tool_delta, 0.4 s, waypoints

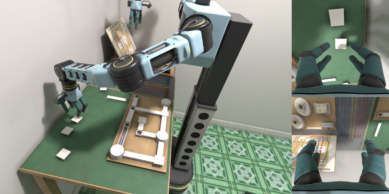R -36 296 1121, 0 100 0, -15 0 -99, 112, tips 19 -66 131, 19 66 131, -19 66 131, -19 -66 131. L -282 581 595, 0 100 0, -92 0 38, 48, tips 19 32 131, 19 -32 131, -19 -32 131, -19 32 131. Base. Camera 658, 6 62 79, 99 -10 0

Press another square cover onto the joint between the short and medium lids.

R496498502500500500500 L499503501500500500501t500499500i500500500m500500500r500500500 B499501500
